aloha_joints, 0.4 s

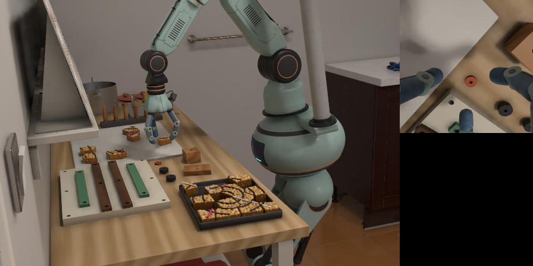R joints -10 21 114 -4 38 -93, 421 72 937, -1 -2 -100, -28 96 -2, 60, tips 0 -38 146, 33 19 147, -33 19 146. Torso joints 284. Base. Camera 566 1704 1418, -16 -95 -28, -98 19 -6
[-0.176, 0.375, 1.992, -0.070, 0.659, -1.624, 0.43, 0.000, -0.038, 0.146, 0.033, 0.019, 0.147, -0.033, 0.019, 0.146, 0.284, 0.000, 0.000, 0.000]

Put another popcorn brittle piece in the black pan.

[0.076, 0.436, 1.886, -0.010, 0.692, -1.797, 0.43, 0.000, -0.039, 0.147, 0.033, 0.019, 0.146, -0.033, 0.019, 0.146, 0.284, 0.000, 0.000, 0.000]
